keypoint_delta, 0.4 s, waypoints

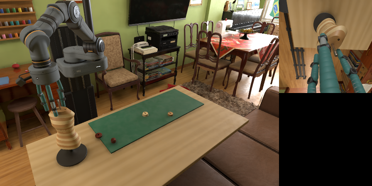R -369 441 650, 0 100 0, 100 0 -10, 64. Base. Camera 1526, 0 49 87, 100 1 0

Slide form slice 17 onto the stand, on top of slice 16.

R507434504500499498500499502
